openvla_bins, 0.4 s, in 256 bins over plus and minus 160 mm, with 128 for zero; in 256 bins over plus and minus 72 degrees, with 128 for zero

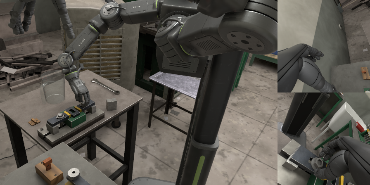R -262 45 1154, -9 85 51, 74 40 -54, 28, tips 12 19 105, 20 60 105, 5 59 105, -9 34 55, -18 33 50. L -184 -124 493, -8 85 52, 98 15 -10, 81, tips 13 10 103, 18 -89 104, 3 -90 105, -11 -90 102, -24 -88 86. Base. Camera 1548, 8 -85 -52

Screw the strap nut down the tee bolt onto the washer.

128 128 128 129 117 121 89 128 128 128 128 128 128 128 128 128 128 128 128 128 128 128 128 128 128 128 128 128 255 128 128 128 128 128 128 128 128 128 128 128 128 128 128 128 128 128 128
